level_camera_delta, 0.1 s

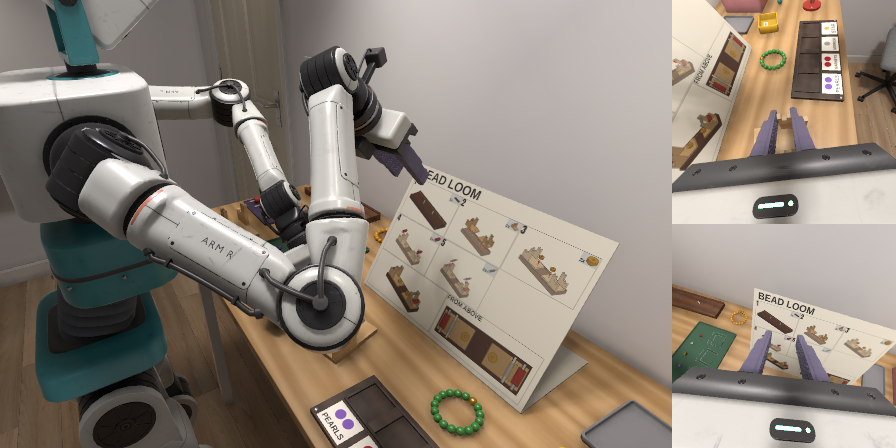R 122 271 697, 52 71 48, 68 0 -73, 46. L 14 517 586, 49 72 -49, -71 -1 -71, 23. Camera 586, -1 47 88, 100 2 0

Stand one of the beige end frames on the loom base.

R500500500 L500496500500500500488
